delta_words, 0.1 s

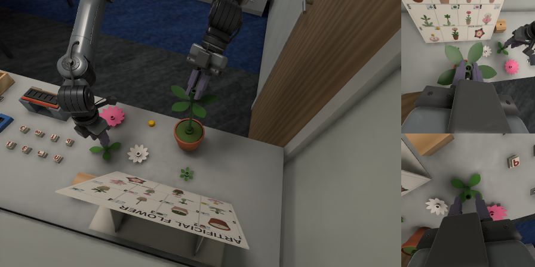R -278 655 360, 0 100 0, -87 0 49, 34. L 29 444 408, -30 79 -54, -87 0 49, 17. Base. Camera 731, 9 85 52, 99 -11 0

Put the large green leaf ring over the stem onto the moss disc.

R right 0 L down 6 near 1 close 17 B500500500
